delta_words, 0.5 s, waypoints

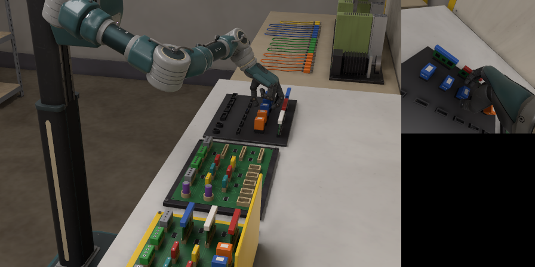R 205 640 1527, 0 100 0, 97 0 -25, 40, tips 15 19 124, 24 74 125, 6 74 125, -10 40 66, -21 39 60. Base. Camera 697, 0 44 90, 100 0 0

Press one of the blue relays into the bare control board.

R down 4 away 1 tipaway 0 close 15t499508500i500492500m500490500r500500499l500500500 B500500500
